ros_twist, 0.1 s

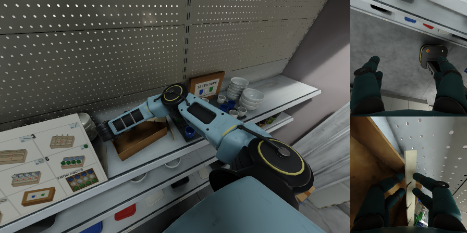R 636 -194 68, 56 -64 -53, 35 -40 85, 16, tips 18 -16 131, 19 16 131, -19 16 131, -19 -16 131. L 342 441 124, 0 0 -100, 0 -100 0, 112, tips 19 66 131, 19 -66 131, -19 -66 131, -19 66 131. Base. Head -42 43. Camera 115 -53 544, 54 -49 -69, -67 -74 0

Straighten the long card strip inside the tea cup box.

right_twist: {linear: {x: 0.000, y: 0.000, z: 0.000}, angular: {x: 0.00, y: 0.00, z: 0.00}}
right_gripper: {position: 0.008}
right_thumb: {thumb_x: 0.000, thumb_y: 0.046, thumb_z: 0.000}
right_index: {index_x: 0.000, index_y: -0.064, index_z: -0.001}
right_middle: {middle_x: 0.000, middle_y: -0.054, middle_z: -0.001}
right_ring: {ring_x: 0.000, ring_y: 0.054, ring_z: -0.004}
left_twist: {linear: {x: 0.000, y: 0.000, z: 0.000}, angular: {x: 0.00, y: 0.00, z: 0.00}}
left_gripper: {position: 0.112}
left_thumb: {thumb_x: 0.000, thumb_y: 0.000, thumb_z: 0.000}
left_index: {index_x: 0.000, index_y: 0.000, index_z: 0.000}
left_middle: {middle_x: 0.000, middle_y: 0.000, middle_z: 0.000}
left_ring: {ring_x: 0.000, ring_y: 0.000, ring_z: 0.000}
cmd_vel: {linear: {x: 0.000, y: 0.000}, angular: {z: 0.00}}
head: {pan: 0.00, tilt: 0.00}
